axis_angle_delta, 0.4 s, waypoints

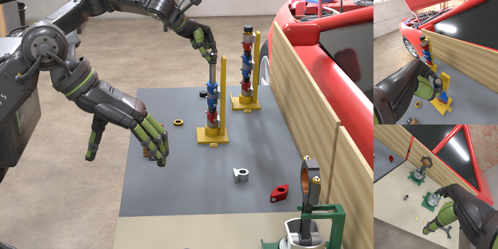R 398 -447 379, 0 0 -100, 100 0 0, 96, tips 15 -12 123, 21 106 124, 4 106 125, -13 107 122, -28 104 102. L 591 303 278, 43 -25 -87, -50 -87 1, 13, tips 16 -26 124, 15 -63 126, 6 -45 63, -10 -43 56, -22 -42 51. Base. Camera 491 -1196 816, 1 89 -46, 100 -2 -2

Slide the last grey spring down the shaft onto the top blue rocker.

right position: 0.0 0.0 0.0; rotation: -0.81 -0.58 0.08 0.1
left position: 0.1 0.1 -5.8; rotation: -0.91 -0.11 0.39 0.1; gripper: 0.0; thumb: 0.1 -1.2 -0.3; index: 0.2 1.3 -0.4; middle: 0.0 0.0 0.0; ring: 0.0 0.0 0.0; little: 0.1 0.1 0.1
base: 0.0 0.0 0.0
